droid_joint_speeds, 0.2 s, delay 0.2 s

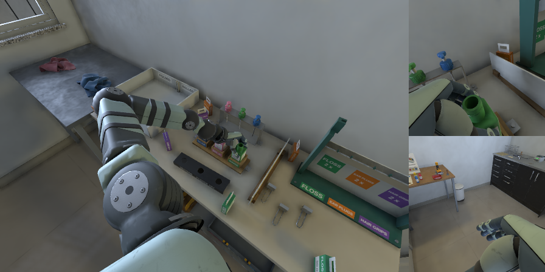R joints 167 8 18 93 83 -34 84, 468 -372 1325, 64 -26 -73, -57 -79 -21, 81, tips 13 -10 103, 18 89 104, 3 90 105, -11 90 102. L joints 105 93 45 115 14 9 -52, 446 351 911, 17 -52 -84, -95 -31 -1, 42, tips 13 -11 105, 18 -65 106, 3 -65 106, -11 -65 102. Torso joints 789. Base. Head 58 50. Camera 94 67 1518, 34 54 -77, 85 -53 0

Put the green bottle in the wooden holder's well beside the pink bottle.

[0.00, 0.00, 0.00, 0.00, 0.00, 0.00, 0.00, 0.00, 0.000, 0.000, 0.000, 0.000, 0.000, 0.000, 0.000, 0.000, 0.000, 0.000, 0.000, 0.000, 0.07, 0.10, 0.09, 0.04, 0.18, -0.03, 0.00, 0.40, 0.000, 0.019, 0.000, 0.000, -0.021, 0.000, 0.000, -0.021, 0.000, 0.000, -0.024, 0.001, 0.000, 0.000, 0.000, 0.00, 0.00, 0.00]
